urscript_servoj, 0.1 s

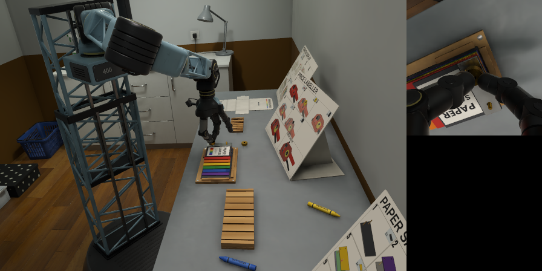R joints 23 88 59 138 -113 68 18, 366 229 76, 0 1 -100, -19 98 1, 2, tips 0 -12 174, 30 94 177, 0 14 177, -30 100 175. Torso joints 757. Camera 1268 -627 704, -67 60 -44, 70 71 -9
servoj([0.4007, 1.5423, 1.0261, 2.4019, -1.9761, 1.1880, 0.3123])
rq_move(251)
set_thumb([0.000, -0.012, 0.174])
set_index([0.030, 0.094, 0.177])
set_middle([0.000, 0.014, 0.177])
set_ring([-0.030, 0.100, 0.175])
set_torso([0.757])

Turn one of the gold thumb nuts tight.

servoj([0.4419, 1.6293, 1.0389, 2.3862, -2.0126, 1.2537, 0.6711])
rq_move(255)
set_thumb([0.000, -0.002, 0.171])
set_middle([0.000, -0.005, 0.170])
set_ring([-0.030, 0.099, 0.175])
set_torso([0.756])
